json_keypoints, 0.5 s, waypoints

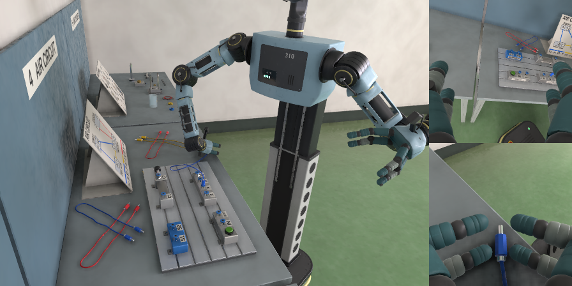R 96 -355 838, -82 -29 -50, -33 94 0, 19, tips 19 -18 107, 19 17 107, -19 17 107, -19 -17 107. L 374 432 1217, 68 -59 -44, -52 -81 28, 112, tips 19 66 131, 19 -66 131, -19 -66 131, -19 66 131. Base. Camera 1145 614 1586, -66 -60 -45, -68 73 4
{"right": {"points": [194.0, -320.0, 897.2, 102.4, -373.3, 837.6, 89.4, -336.4, 837.5], "thumb": [18.6, -18.5, 107.4], "index": [18.6, 16.9, 106.6], "middle": [-18.6, 17.0, 106.8], "ring": [-18.6, -16.8, 107.0]}, "left": {"points": [292.3, 503.0, 1269.0, 340.1, 379.2, 1235.3, 408.1, 485.7, 1198.0], "thumb": [18.5, 66.1, 131.0], "index": [18.6, -66.1, 131.0], "middle": [-18.6, -66.1, 131.0], "ring": [-18.6, 66.1, 131.0]}, "base": [0.0, 0.0, 0.000]}

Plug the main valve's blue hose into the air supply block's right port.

{"right": {"points": [193.7, -320.1, 895.3, 101.8, -371.5, 835.2, 90.1, -338.5, 835.1], "thumb": [18.6, -15.4, 109.0], "index": [18.6, 15.2, 109.0], "middle": [-18.6, 14.5, 109.3], "ring": [-18.6, -14.8, 109.5]}, "left": {"points": [291.9, 502.8, 1269.1, 339.6, 379.0, 1235.5, 407.6, 485.4, 1198.2]}, "base": [-0.2, -0.2, 0.000]}
